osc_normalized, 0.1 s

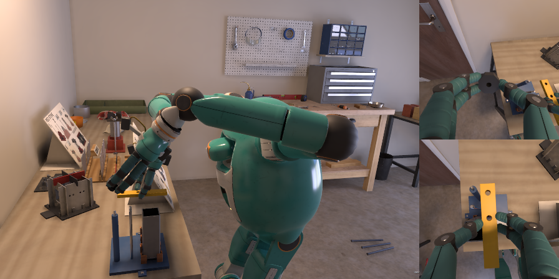R 438 172 1017, 34 -2 -94, 0 -100 2, 20, tips 0 -18 145, 12 19 146, -12 19 146. L 494 392 1151, 64 -12 -76, -18 -98 0, 27, tips 0 23 145, 12 -22 146, -12 -20 146. Base. Camera 463 1099 1463, -23 -93 -29, -97 23 4

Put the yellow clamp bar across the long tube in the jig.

[0.018, 0.030, -0.003, 0.000, 0.000, 0.000, 0.92, 0.000, 0.000, 0.000, 0.000, 0.000, 0.000, 0.000, 0.000, 0.000, 0.000, 0.000, 0.000, 0.000, 0.000, 0.000, 0.81, 0.000, 0.000, 0.000, 0.000, 0.000, 0.000, 0.000, 0.000, 0.000, 0.000, 0.000, 0.000]
